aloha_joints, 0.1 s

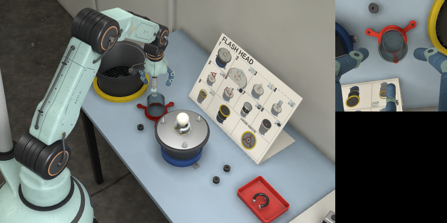R joints -22 31 94 -4 48 -26, 479 192 152, 0 -1 -100, 64 77 -1, 80, tips 0 -48 147, 42 24 146, -42 24 147. Torso joints 271. Base. Camera -181 -851 1408, 37 55 -75, 83 -56 0
[-0.375, 0.532, 1.641, -0.078, 0.843, -0.458, 0.56, 0.000, -0.048, 0.147, 0.042, 0.024, 0.146, -0.042, 0.024, 0.147, 0.271, 0.000, 0.000, 0.000]

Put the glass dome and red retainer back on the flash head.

[-0.380, 0.566, 1.645, -0.083, 0.806, -0.614, 0.57, 0.000, -0.048, 0.147, 0.042, 0.024, 0.146, -0.042, 0.024, 0.147, 0.271, 0.000, 0.000, 0.000]
